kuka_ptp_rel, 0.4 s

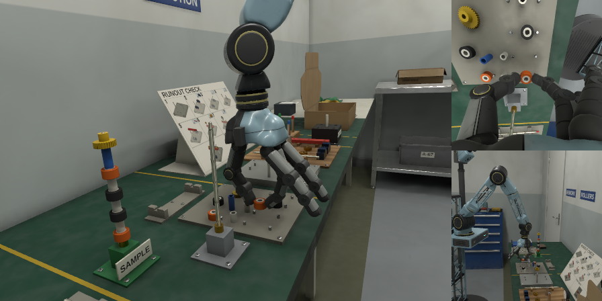R joints 18 38 34 128 -45 29 -144, 541 90 829, -4 -1 -100, -96 -26 5, 20, tips 0 -24 175, 30 115 165, 0 19 177, -30 115 165. Torso joints 492. Camera 184 495 1079, 72 -64 -27, -68 -73 -7

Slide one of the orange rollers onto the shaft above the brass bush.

PTP_REL {A1 5.23, A2 -9.40, A3 10.32, A4 -1.95, A5 13.67, A6 10.07, A7 -1.17}
GRIP(5.4)
SET_index({index_x 0.0, index_y -9.2, index_z 5.8})
SET_ring({ring_x 0.0, ring_y -9.2, ring_z 5.8})
